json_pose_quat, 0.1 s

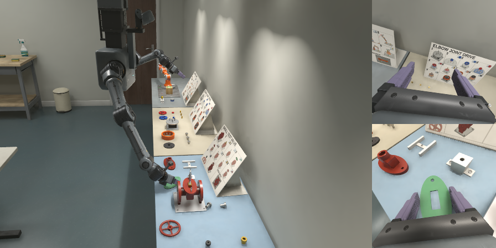R 453 -468 818, 36 66 -66, 88 -48 0, 74. L 393 546 1209, 72 26 -64, 34 -94 0, 94. Base. Camera 638 -1880 1856, -7 91 -42, 100 9 3
{"right": {"position": [0.453, -0.468, 0.818], "rotation": [0.209, -0.784, -0.466, -0.353], "gripper": 0.074}, "left": {"position": [0.393, 0.546, 1.209], "rotation": [0.072, -0.892, -0.158, -0.418], "gripper": 0.094}, "base": [0.000, 0.000, 0.000]}

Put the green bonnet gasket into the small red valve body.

{"right": {"position": [0.454, -0.468, 0.842], "rotation": [0.209, -0.786, -0.466, -0.348], "gripper": 0.064}, "left": {"position": [0.393, 0.545, 1.209]}}
